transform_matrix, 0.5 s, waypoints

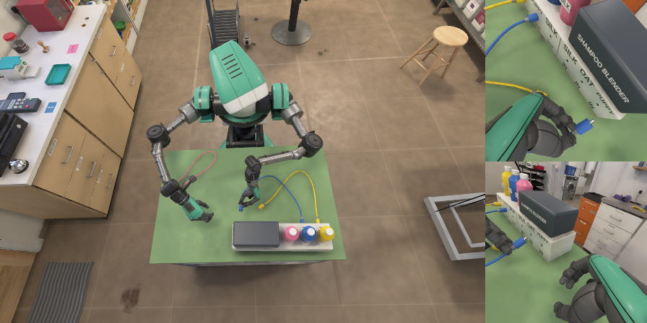R 678 -160 77, -15 38 -91, 88 47 5, 28, tips 15 25 124, 23 68 125, 7 69 125, -10 40 66, -21 39 60. L 644 1 75, 40 -67 -62, -30 -74 60, 2, tips 15 -35 125, 24 -53 126, 7 -52 126, -10 -43 56, -22 -42 50. Base. Camera 944 59 1120, -45 -5 -89, 0 100 -6
right matrix: -0.451 0.880 -0.149 0.678 0.794 0.472 0.384 -0.160 0.408 0.054 -0.911 0.077; gripper: 0.028; thumb: 0.015 0.025 0.124; index: 0.023 0.068 0.125; middle: 0.007 0.069 0.125; ring: -0.010 0.040 0.066; little: -0.021 0.039 0.060
left matrix: 0.865 -0.305 0.399 0.644 0.051 -0.737 -0.674 0.001 0.500 0.603 -0.622 0.075; gripper: 0.002; thumb: 0.015 -0.035 0.125; index: 0.024 -0.053 0.126; middle: 0.007 -0.052 0.126; ring: -0.010 -0.043 0.056; little: -0.022 -0.042 0.050
base: 0.000 0.000 0.000

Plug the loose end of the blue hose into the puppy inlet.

right matrix: -0.451 0.880 -0.150 0.678 0.794 0.472 0.384 -0.160 0.408 0.054 -0.911 0.077; middle: 0.007 0.068 0.125
left matrix: 0.867 -0.293 0.402 0.650 0.065 -0.735 -0.675 -0.002 0.493 0.611 -0.619 0.055; gripper: 0.000; thumb: 0.016 -0.052 0.120; index: 0.022 -0.045 0.123; middle: 0.006 -0.045 0.123; ring: -0.010 -0.043 0.055; little: -0.021 -0.041 0.051
